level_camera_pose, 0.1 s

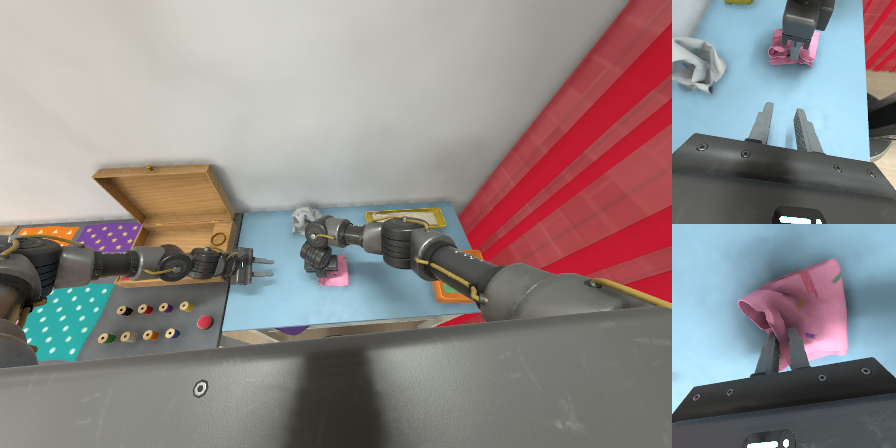R -41 815 314, 9 99 10, 100 -9 2, 14. L -230 733 293, 70 69 20, 8 21 -98, 30. Base. Head -5 57. Camera 838, 0 84 54, 100 0 0
R490704328509599510600491502014 L443683323570569520508521402030 B500500500 E500500

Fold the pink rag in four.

R488703328509599510600491502030 E501500
